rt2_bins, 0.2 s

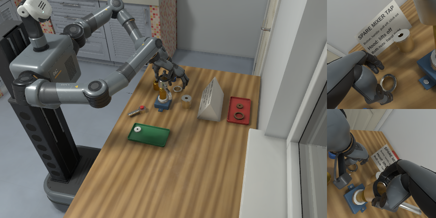R 558 175 177, -7 -10 -99, 94 33 -11, 42, tips 17 15 124, 26 74 125, 6 74 125, -14 43 57. L 601 302 42, 2 0 -100, -100 6 -2, 63, tips 17 -7 124, 27 -86 125, 6 -86 125, -13 -40 67. Base. Camera 840 -939 1077, -18 69 -70, 98 22 -4

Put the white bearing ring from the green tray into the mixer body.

0 126 127 125 128 128 128 182 128 128 128 128 128 128 128 128 128 128 128 128 128 128 128 128 128 128 88 128 128 128 128 128 128 128 128 128 128 128 128 128 128 128
